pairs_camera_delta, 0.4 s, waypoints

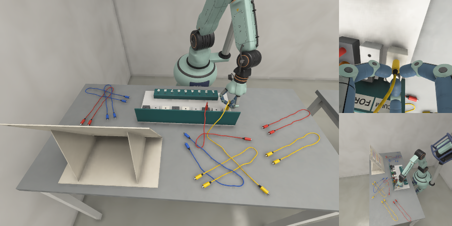R 315 -43 849, -8 73 68, 91 33 -25, 15, tips 0 -15 133, 13 8 133, -13 8 133. Base. Camera 688, -2 -67 -74

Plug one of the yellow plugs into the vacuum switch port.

position x=-1 y=+3 z=+1 rotation rx=+0.3 ry=+0.6 rz=-0.3 grip=-14 thumb thumb_x=+0 thumb_y=+7 thumb_z=+0 index index_x=-8 index_y=-5 index_z=+0 middle middle_x=+7 middle_y=-4 middle_z=+0 | base forward=+0 left=+0 turn_left=+0.0
